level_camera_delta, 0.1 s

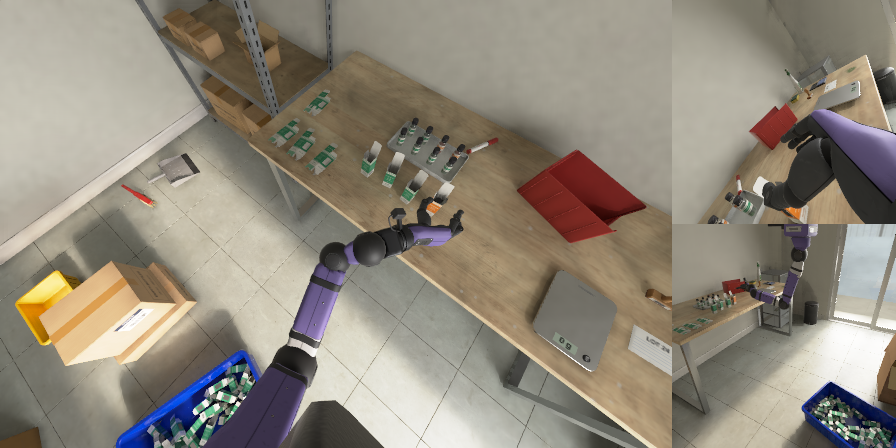R 275 520 245, 50 23 83, 86 -1 -51, 62, tips 15 9 122, 21 87 123, 4 86 123, -12 86 120, -28 88 105. Base. Camera 1498, 0 93 36, 100 0 0

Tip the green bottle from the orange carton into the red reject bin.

R500523500500500500501t500499500i500500500m500500500r500500500
